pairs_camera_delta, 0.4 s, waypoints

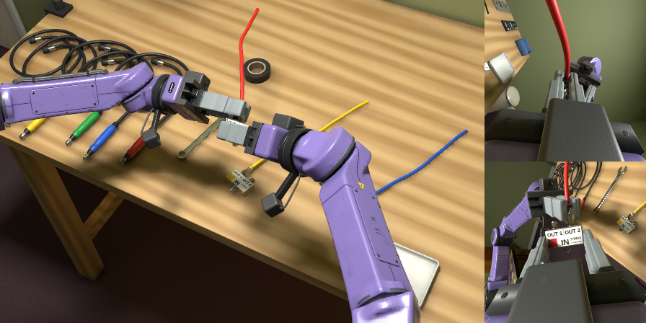R -3 -40 1062, -63 -19 75, 72 21 66, 54. L -5 -83 1094, 88 22 -42, -36 -28 -89, 11. Camera 1865, -8 -61 -79

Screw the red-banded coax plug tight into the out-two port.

R: position x=+1 y=+1 z=-2 rotation rx=+0.7 ry=-0.7 rz=+0.0 grip=-10 | L: position x=+1 y=+1 z=+0 rotation rx=+0.1 ry=+18.6 rz=-7.1 grip=-3
